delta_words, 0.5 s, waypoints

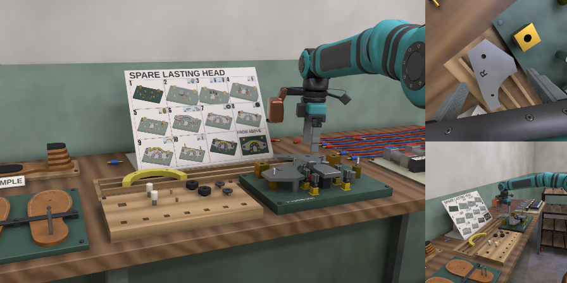R 285 328 1138, 0 100 -1, -2 -1 -100, 98. Base. Camera 379, 0 28 96, 100 -2 0

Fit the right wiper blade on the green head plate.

R left 1 down 39 tipaway 0 B500500500
